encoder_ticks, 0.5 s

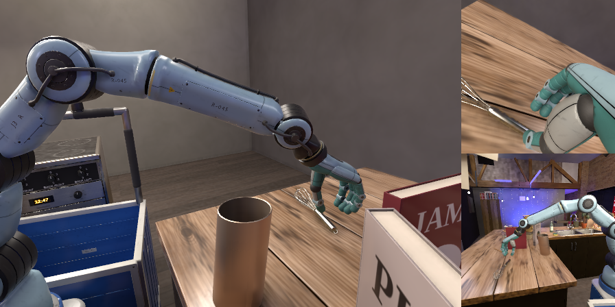R joints -80 15 25 73 19 30 -19, 335 788 74, -10 4 -99, 5 100 4, 32, tips 18 31 148, 25 80 149, 5 81 149, -14 81 145, -33 84 130. Camera 863 393 399, -93 24 -27, 27 96 -5
1141,2216,2336,2879,2265,2386,1828,32,18,31,148,25,80,149,5,81,149,-14,81,145,-33,84,130

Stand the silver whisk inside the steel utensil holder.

1131,2234,2355,2892,2232,2337,1870,31,18,30,148,25,80,149,5,80,149,-15,82,145,-33,84,130
